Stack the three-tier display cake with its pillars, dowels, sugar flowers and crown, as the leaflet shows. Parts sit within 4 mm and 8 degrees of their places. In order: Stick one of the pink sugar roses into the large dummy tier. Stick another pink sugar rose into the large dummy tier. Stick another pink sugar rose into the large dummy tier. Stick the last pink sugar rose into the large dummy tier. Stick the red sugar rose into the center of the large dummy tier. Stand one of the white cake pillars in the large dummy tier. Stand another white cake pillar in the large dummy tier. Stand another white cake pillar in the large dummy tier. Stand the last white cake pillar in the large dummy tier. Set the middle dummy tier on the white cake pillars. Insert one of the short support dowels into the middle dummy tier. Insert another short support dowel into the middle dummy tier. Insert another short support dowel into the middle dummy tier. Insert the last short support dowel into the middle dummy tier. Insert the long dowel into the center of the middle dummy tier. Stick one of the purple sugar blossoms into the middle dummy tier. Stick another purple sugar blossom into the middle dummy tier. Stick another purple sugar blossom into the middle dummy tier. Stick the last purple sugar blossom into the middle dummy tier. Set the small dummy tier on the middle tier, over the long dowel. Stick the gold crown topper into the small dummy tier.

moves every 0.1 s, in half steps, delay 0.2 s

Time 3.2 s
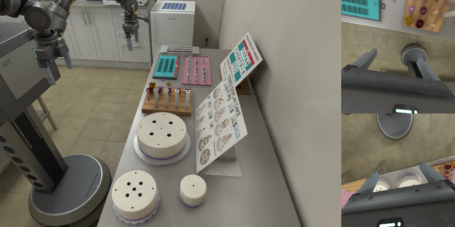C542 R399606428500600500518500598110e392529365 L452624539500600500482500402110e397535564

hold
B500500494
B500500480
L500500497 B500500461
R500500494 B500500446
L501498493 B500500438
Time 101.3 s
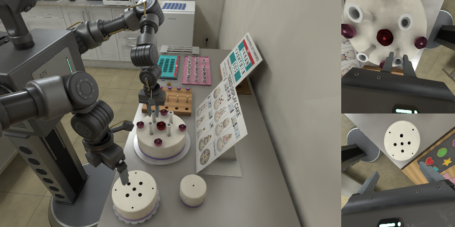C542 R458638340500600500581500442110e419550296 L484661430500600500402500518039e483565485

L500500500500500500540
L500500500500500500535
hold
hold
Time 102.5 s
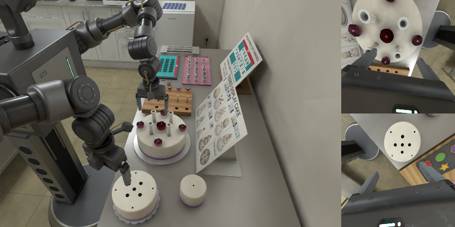C542 R460641339501600502589500455110e419553294 L484650429500600499402500517110e480558487

R540586463506462497500 L475500387480486503500e502514442
R538588462507462499500 L471514377480488503500e503526429
R537584463509462497500e517572480 L468522374480488503500e503536424
R531574469507462499500e513568482 L468530377482490501500e499542419
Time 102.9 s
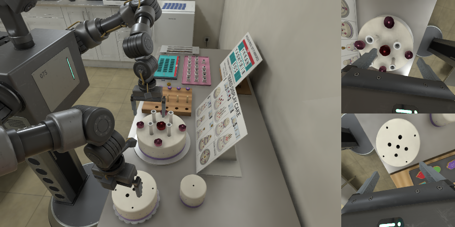C542 R467656332501600506597501478110e423564291 L480649410499599487400500509110e480560477

R526560475506464497500e510552490 L470536378482488501500e496544419
R517540483504468499500 L471540377480488500500
R509522492504476499500 L472544381480488500500
R504508499503484500500 L471550385480488500500
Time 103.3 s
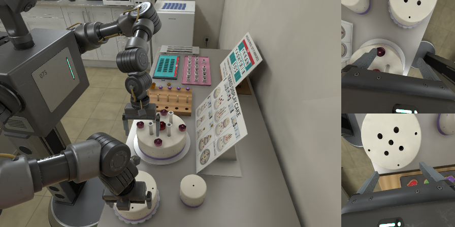C542 R472669327499599511600501501110e426574289 L475655387500597476400500502110e480568462

R500502500501494499500 L474556391479488498500
L479558411480488497500
L486556441484492499500
L493544470e497536483
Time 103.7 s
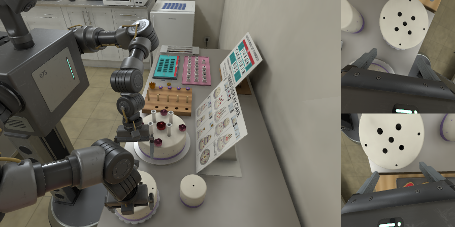C542 R472670327499599512600500508110e426574288 L470665366502593464400500494110e478580449

L500524492
hold
hold
hold
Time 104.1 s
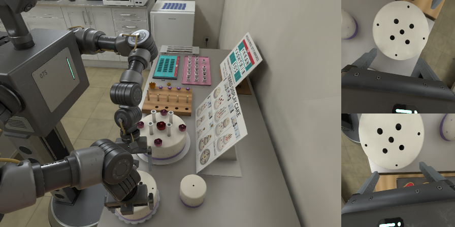C542 R472670327499599512600500508110e426574288 L469670362503592461400500492110e477585446

R500516503 L501514501
R500532506 L503530506
R500544506 L503542506
R503544503e509544494 L503544503
R500544500 L500544500
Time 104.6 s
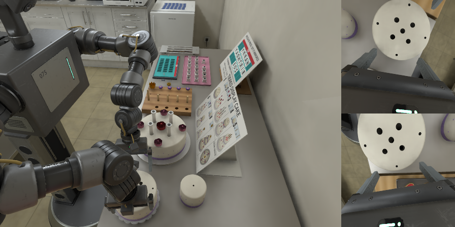C542 R472673328499599512600500508110e427577289 L469674363503592461400500492110e478588447

R499540499500500500500 L500540500
R499526499 L497526500
hold
hold
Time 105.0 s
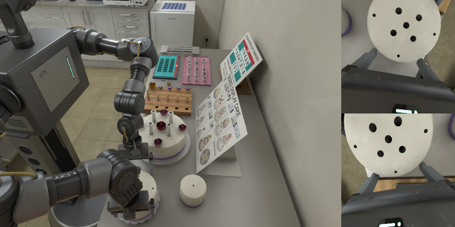C542 R472681327499599512600500508110e428584288 L470682363503592461400500492110e478594446

hold
R500500500
R500500503 L500500497
R500500508 L501500493
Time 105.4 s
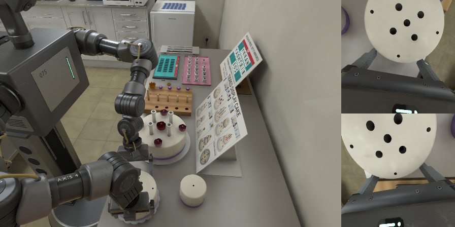C542 R472682328499599512600500508110e428584288 L469682363503592461400500492110e478594446

R500500514 L501500490
R499500513 L501498487
R500500511
L500498489
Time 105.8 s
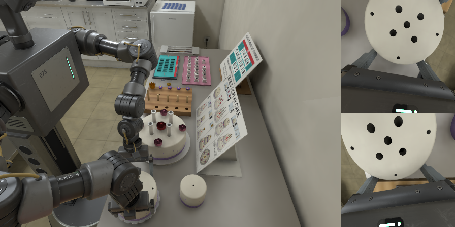C542 R472682329499599512600500508110e429584289 L470682362503592461400500492110e477594445

R500494511 L500492489497498500500
R500482511 L499482490
R501466510 L499466490
R500452511 L499452490
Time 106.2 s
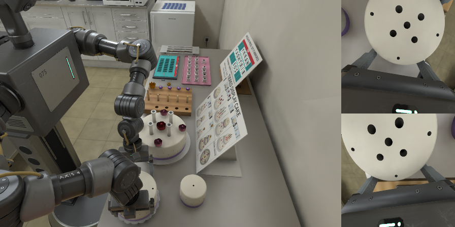C542 R472682329499599510600500508110e429584289 L470682362503593463400500493110e477593444

R500446511 L499444490e499462504
R500446511 L499444490e497462503
R500458511 L500456492e497466503
R500474511 L500472492e499482501
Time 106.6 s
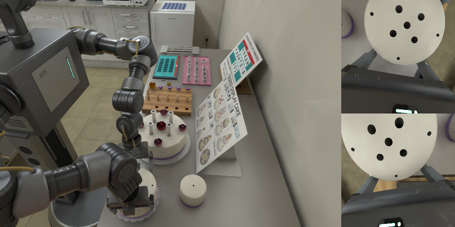C542 R472674329499599510600500508110e427579289 L470674362503593463400500492110e477587445

Le500496500
hold
R501496510
R501492510 L499492490
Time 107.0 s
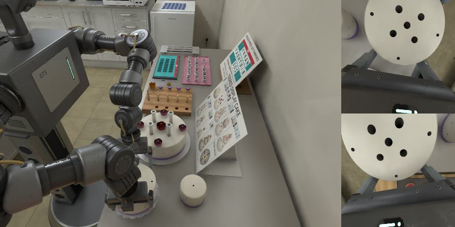C542 R472670329499599510600500508110e427577289 L470670362503593463400500492110e476584445

R500474511 L500474492
R500452517 L501450496494500500500
R504428527504502499500 L506426509494502500500
R507414541504504499500e498448518 L510412521
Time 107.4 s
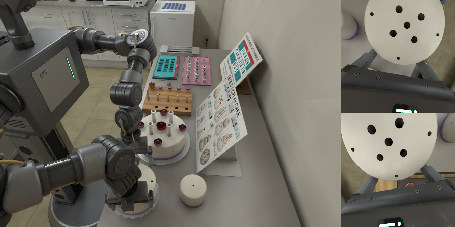C542 R472668329499599510600500508110e426575289 L470668362503593463400500492110e477582446

R511412557 L515412535497504500500
R517418568503504500500 L520418548e511440562
R519430579 L522428560496504501500
R524438586506504500500 L525436568
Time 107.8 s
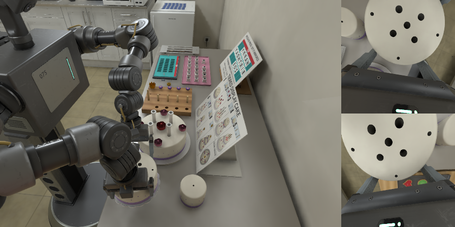C542 R474652336499599510600500505110e427566293 L472652369502593463400501495110e478572454

R525450593 L525450574496502501500
R526456598504502499500 L529456578496502501500
R528462602504502499500 L529464581496504501500
R528468602504504499500 L528468582e509482595
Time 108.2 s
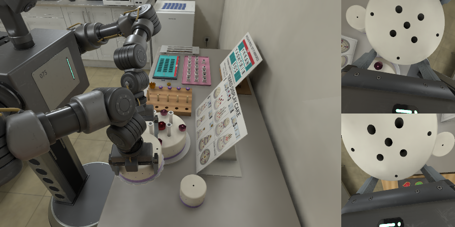C542 R478643349499599510600501503110e434560303 L477643382502593463400501497110e481565471

R528474605 L528474585496502501500e505486596
R528480605506502497500 L528478585496502501500e502490596
R529484606506502497500 L529484586496504501500e499498596
R529486606504504499500 L529486586
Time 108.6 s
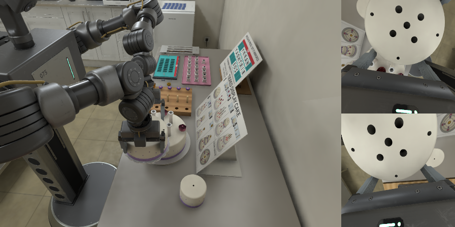C542 R482638366499599510600501501110e442556316 L482638399501593462400500499110e482562488

R529490606 L529490586497504500500
R529492606503502497500 L529492586497504500500
R529494606506504497500 L529496586497504500500
R526496603506504497500 L528498582496504501500
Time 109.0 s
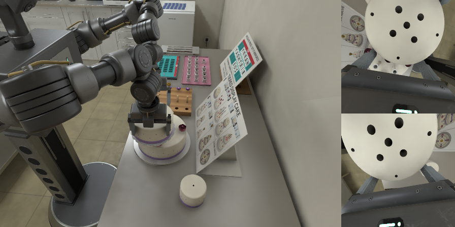C542 R487637383499600510600502498110e450556331 L488637416500593462400501501110e481562506

R521500589506506497500 L524502569496506501500
R517502571 L520502551497506503500
R510500544506504497500 L510500524
R504496524 L503498503
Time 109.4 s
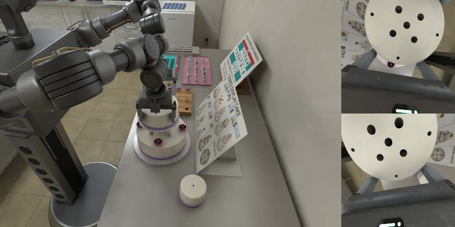C542 R492637399499599510600501495110e454557345 L493637433499592462400501505110e478565520

L497496491497500500500e499496501
Le499496499
hold
hold
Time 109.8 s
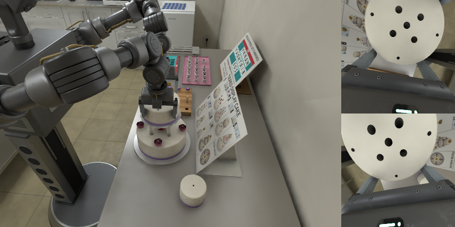C542 R492637402500599511600501494110e455557346 L494637435498593462400500506110e477564521

hold
R501496510
hold
R500502508 L496502490
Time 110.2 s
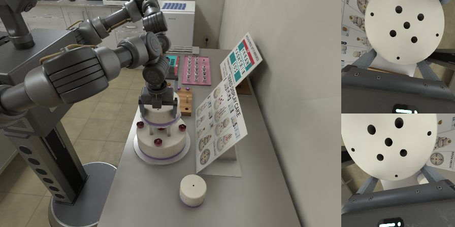C542 R492637402500599511600501494110e455557346 L494637436498593462400500506110e477564521

R499510510 L496510490496502501500
R499516510 L496516490
R501516510 L499518490
R501514510 L499516490
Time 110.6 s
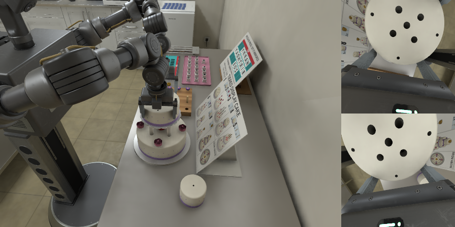C542 R492639402500599511600501494110e455558346 L494639435498593462400500506110e478566521

R500512511503500497500 L497514491
R500510511 L496512490
R500510511 L496512490
R501508510 L496508490
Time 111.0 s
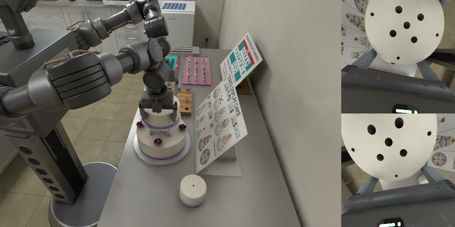C542 R492642402500599510600501493110e456560346 L494642435498593462400500506110e479568521

hold
hold
R501500504e497496494 L499500496
R500500497 L499500501
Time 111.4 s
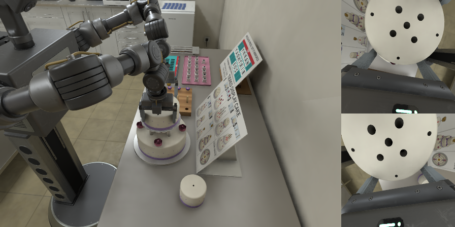C542 R492643402500599510600500494110e456561346 L494644435498593462400501506110e479568521

R500494489 L499494510
R499484482 L498486518
R499464482 L500464520
R499446484 L500448517
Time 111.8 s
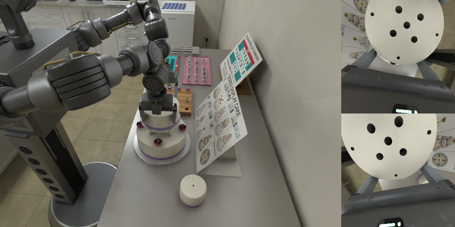C542 R492643401501599511600500494110e455560344 L494643436498592461400500506110e478569523

R499444490 L500444511e482464510
R497454491 L500454508
R499474496 L500474503
hold
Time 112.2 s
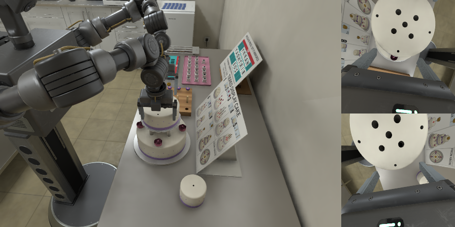C542 R492634398501599512600500494110e452554342 L494635439498592461400500506110e475563526

hold
L500500500
hold
hold
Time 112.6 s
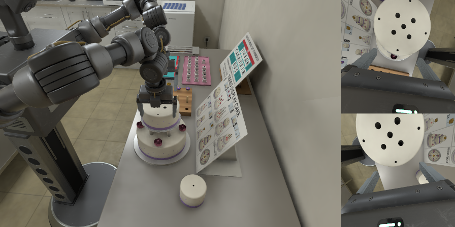C542 R492632398501599512600500494110e452553342 L494632440497592461400500506110e474562526

hold
L500498500
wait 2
R497488494500506500500e490482499 L500490506504500499460
R490476484499512501500e480468494 L501486516510500499460
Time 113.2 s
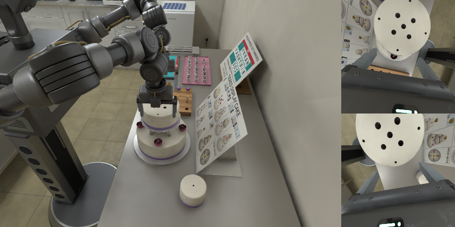C542 R492632398501599512600500494110e452553342 L494632440497592461400500506110e474562526

R475472457496520501500e472466469 L504498541516500499460
R458480429494524500500e466476438 L507524567518500499460
R447496406494526500500e461490412 L511552591521500499460
R440510396496524501500e457500402 L514570599520500497460
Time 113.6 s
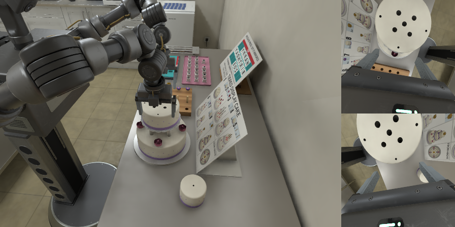C542 R488628391502600510599500483110e447548337 L495632447498595468400500506077e473560526

R438518392494522503500e448496405 L515580606518500499461
R438522392494520503500e443492411 L515582606516500499500
R436524395494518503500e441498415 L514584605517500500500
R436526395497518503500e440510413 L512586600518500499500
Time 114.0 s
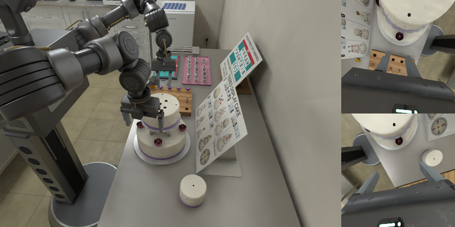C542 R479630374502600507595500470110e438547319 L497644463499598478400500507027e471565534

R437528394497520503500 L514584596520500497500
R438530392496522504500 L514582593520500497500
R441526401494524503500 L509564575520500497500
R447520412494526503500 L505546554518500499500
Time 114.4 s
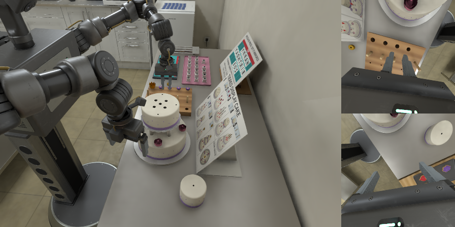C542 R467635354502600504591500458110e427550302 L499660482499599490400500507024e471573540

R461510438494524503500 L504522527513500499500
R479502465496518504500 L501508510
R493498487497510503500
hold
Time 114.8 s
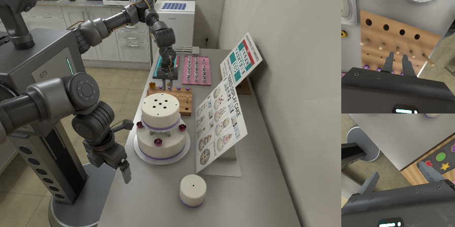C542 R458638338500600501582500443110e419554293 L500668491500600500400500507024e472575540

hold
hold
R499500499
hold
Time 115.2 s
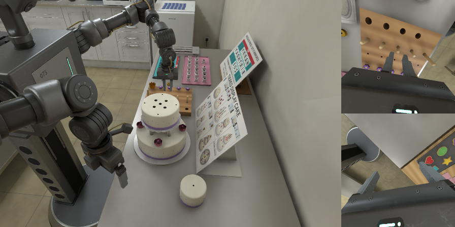C542 R458638338500600500581500442110e419553293 L501668491500600500400500507024e472575540

hold
hold
L501500499
L501500499
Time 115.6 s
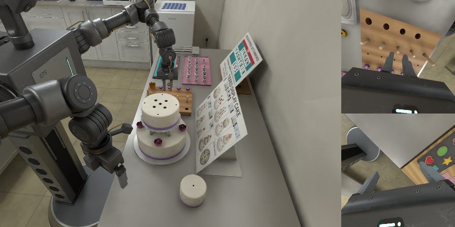C542 R458638338500600500581500442110e419553293 L501668491500600500400500507024e472575539

hold
hold
hold
R500496500 L499496501
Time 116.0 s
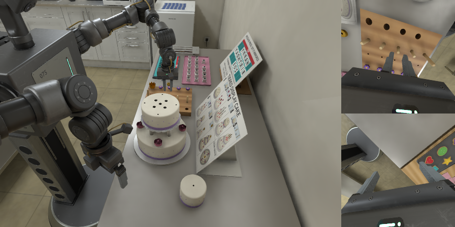C542 R458638338500600500581500442110e419553293 L501668491500600500400500507024e472575539

R500488500e500482503 L500488500e500484497
R500476500e500468503 L500476500e500470497
R500462500e500456503 L500462500e500456497
R497450500e497454500 L499450501e500452500
R500438500e496446501 L499438501e497446500
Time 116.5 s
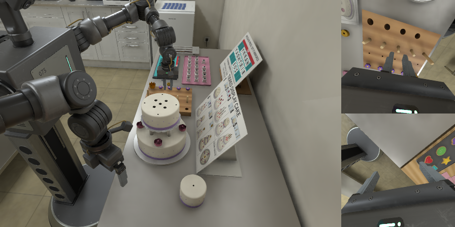C542 R458634338500600500581500442110e418549294 L501664491500600500400500507024e472571539

R500442500e497448500 L499442499e499448501
R500448500e500450500 L499448499e500450500
R500454500e500452500 L500454500e501452499
R500452500e500452500 L500452500e500452500
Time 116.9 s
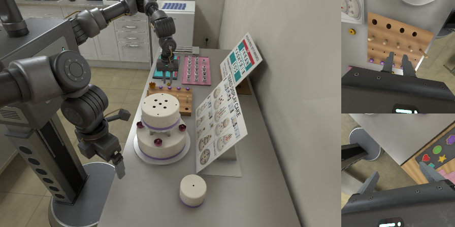C542 R458622338500600500581500442110e418539294 L501652491500600500400500507024e471561539

R500452500e500452500 L500452500e500452500
R500450500e500452500 L500450500e500452500
R500454500e500452500 L500454500e501452499
R500454500e500452500 L500454500e500454500
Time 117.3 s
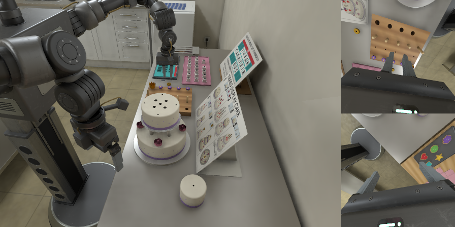C542 R458615338500600500581500442110e418530294 L501645491500600500400500507024e471552539

R500452500e500452500 L500452500e500452500
R500452500e500454500 L500454500e500454500
R500454500e500454500 L500454500e500454500
R499456501e500456500 L499456501e500456500
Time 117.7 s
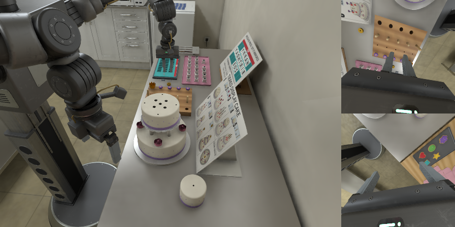C542 R458606338500600500581500442110e418521294 L501636491500600500400500507024e471543539

R500456500e500456500 L500456500e500456500
R500460500e501458499 L500460500e501458499
R500470500e504462499 L500468500e504462499
R499484499e504478499
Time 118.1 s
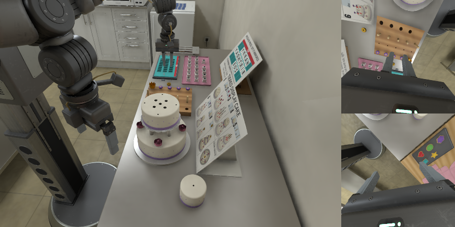C542 R458597338500600500581500442110e418513294 L501628491500600500400500507024e471535539

hold
L500500500
hold
hold
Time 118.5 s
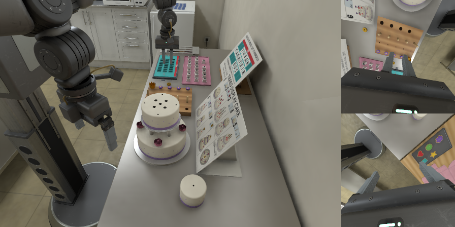C542 R458596338500600500581500442110e418510293 L501626491500600500400500507024e472532539

R499498501
L499504501
L499522501
L499546501
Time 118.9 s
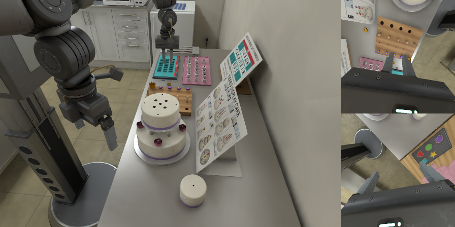C542 R458595338500600500581500442110e418510293 L501626491500600500400500507024e472532539

L499572501
L499592501
L500604503
L500608503
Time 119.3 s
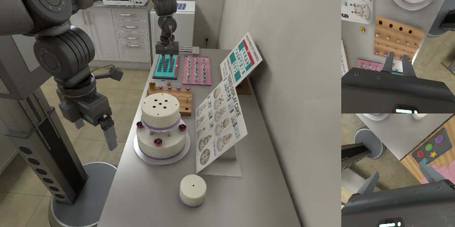C542 R458595338500600500581500442110e418510293 L500638491500600500400500507024e474540538

L500608503e511580492
L497606503
L497602503
L497594503501498499500
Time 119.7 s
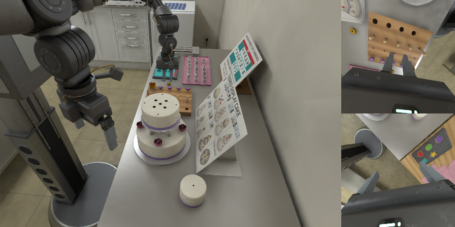C542 R458595338500600500581500442110e419510293 L500660492500600500400500507024e477554536

L499576501
L500550500
L500526500
L500508500
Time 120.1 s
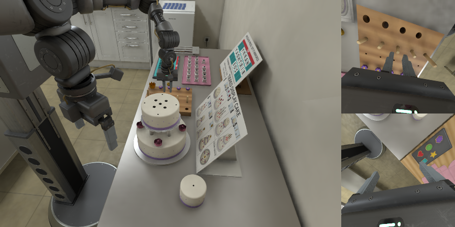C542 R458596338500600500581500442110e419510293 L500673492500600501400500506024e478564533

hold
hold
hold
L499510501
L499520501
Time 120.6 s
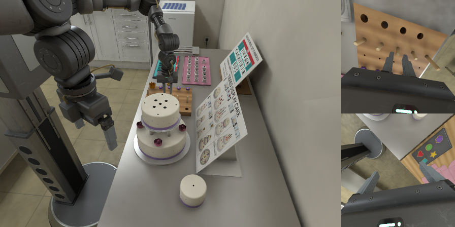C542 R458595338500600500581500442110e419510293 L500674492500600500400500506024e478565533

L499526501
L500524500
L500516500
hold
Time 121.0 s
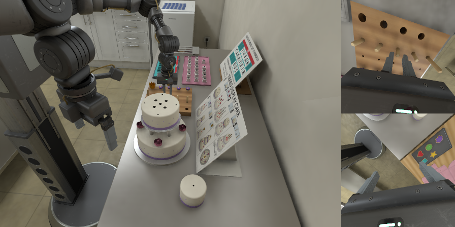C542 R458595338500600500581500442110e419510293 L500677492500600500400500506024e478568532

L500500500
hold
hold
hold
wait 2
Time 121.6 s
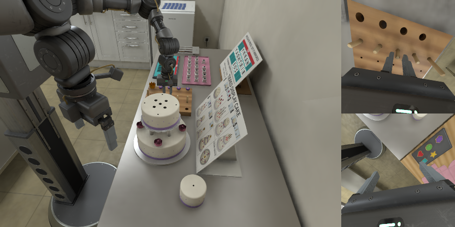C542 R458595338500600500581500442110e419510293 L500679492500600500400500506024e478569532

hold
L499500501500500500497
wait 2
L500498500500500500497
hold
L500498500500500500497
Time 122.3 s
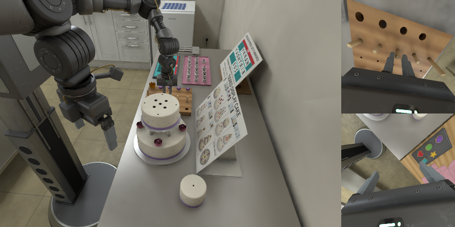C542 R458595338500600500581500442110e419510293 L500679493500600500400500506018e477569532

L500500500
L500500500500500500497
hold
L500500500500500500497
